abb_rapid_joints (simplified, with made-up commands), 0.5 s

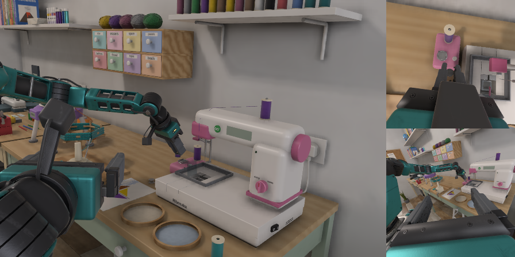R joints 24 20 0 107 -73 88 -48, 413 -98 305, -4 100 -7, 100 3 -2, 94. L joints 41 65 -43 79 -136 65 -126, 536 565 113, 43 39 -82, 66 -75 -1, 19. Torso joints 176. Camera 556 -526 470, 2 97 -25, 100 -1 4
T_ROB_R: MoveAbsJ [24.5,20.0,-0.1,107.3,-72.6,88.2,-48.0], v10, fine, tool0;
T_ROB_R: g_MoveTo 94.0;
T_ROB_L: MoveAbsJ [41.5,65.5,-42.9,79.1,-136.1,65.4,-126.2], v10, fine, tool0;
T_ROB_L: g_MoveTo 19.3;
Set_torso [176.5];

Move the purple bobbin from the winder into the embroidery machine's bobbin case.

T_ROB_R: MoveAbsJ [24.4,20.0,-0.1,107.3,-72.6,88.2,-48.2], v10, fine, tool0;
T_ROB_L: MoveAbsJ [43.1,61.4,-42.8,97.7,-143.7,87.0,-108.5], v300, fine, tool0;
T_ROB_L: g_MoveTo 14.4;
